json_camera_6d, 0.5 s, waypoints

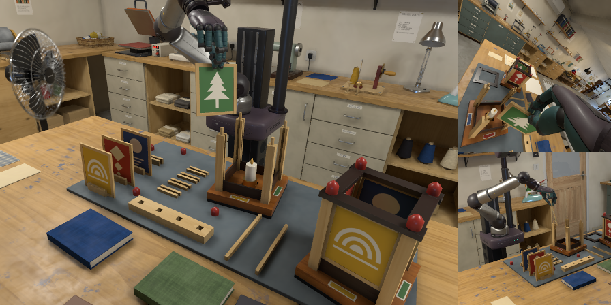R -32 -226 776, 5 97 23, 50 18 -85, 0, tips 15 40 124, 24 53 125, 6 53 125, -10 42 56, -22 42 51. Base. Camera 493, 5 -90 -44
{"arm": {"position": [-0.032, -0.226, 0.776], "rotation": [0.863, -0.161, 0.479, 0.503, 0.178, -0.846], "gripper": 0.000, "thumb": [0.015, 0.040, 0.124], "index": [0.024, 0.053, 0.125], "middle": [0.006, 0.053, 0.125], "ring": [-0.010, 0.042, 0.056], "little": [-0.022, 0.042, 0.051]}, "base": [0.000, 0.000, 0.000]}

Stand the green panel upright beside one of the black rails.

{"arm": {"position": [0.058, -0.202, 0.737], "rotation": [0.548, -0.320, 0.773, 0.806, -0.046, -0.590], "gripper": 0.000, "thumb": [0.023, 0.086, 0.091], "index": [0.017, 0.026, 0.110], "middle": [0.004, 0.030, 0.110], "ring": [-0.010, 0.043, 0.056], "little": [-0.022, 0.042, 0.051]}, "base": [-0.001, 0.001, 0.000]}
